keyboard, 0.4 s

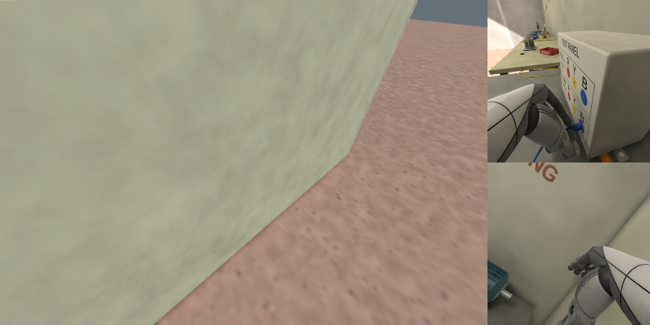R 1267 1188 2517, 36 88 31, 67 -47 57, 104, tips 9 -10 133, 25 112 135, 7 113 135, -11 113 131. L 970 1497 2987, 39 85 36, 68 0 -73, 2, tips 18 -39 122, 19 -64 124, 7 -49 67, -11 -47 59. Base. Camera 1544, 0 68 73, 100 1 0

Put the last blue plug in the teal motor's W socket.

L> z8 thumb -1 4 0 index -1 -5 1 middle 0 2 9 ring 0 4 10
